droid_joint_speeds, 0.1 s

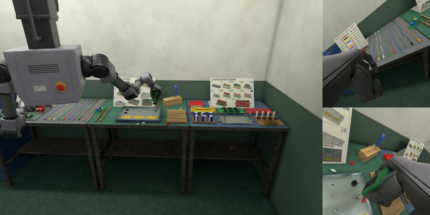R joints 37 27 53 -2 -65 47, 600 -605 966, 3 4 -100, 54 -84 -1, 35, tips 16 20 124, 23 71 126, 5 71 125, -13 69 121, -32 65 109. L joints 2 12 125 10 -89 6, 459 309 1007, 0 0 -100, -100 0 0, 6, tips 16 -31 108, 22 -61 109, 5 -43 74, -11 -40 66, -27 -38 60. Torso joints 552. Base. Camera -1062 -329 1599, 90 -18 -40, -20 -98 -1

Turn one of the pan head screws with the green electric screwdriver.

[-0.01, 0.00, 0.00, 0.00, 0.01, 0.01, 0.79, 0.000, 0.000, 0.000, 0.000, 0.000, 0.000, 0.000, 0.000, 0.000, 0.000, 0.000, 0.000, 0.000, 0.000, 0.000, 0.00, 0.00, 0.00, 0.00, 0.00, 0.00, 0.94, 0.000, 0.000, 0.000, 0.000, 0.000, 0.000, 0.000, 0.000, 0.000, 0.000, 0.000, 0.000, 0.000, 0.000, 0.000, 0.000, 0.000, 0.000, 0.00]
